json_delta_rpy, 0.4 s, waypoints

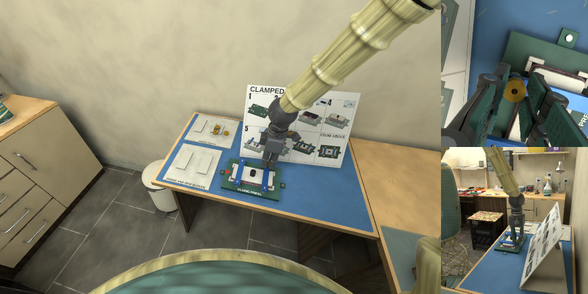R 596 -185 67, 0 0 -100, -97 25 0, 23. Base. Head 0 46. Camera 131 1 623, 70 0 -72, 0 -100 0

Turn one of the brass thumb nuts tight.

{"arm": {"position": {"x": -0.7, "y": -0.2, "z": 0.8}, "rotation": {"roll": -0.1, "pitch": 0.4, "yaw": 10.6}, "grip": 0.29}}
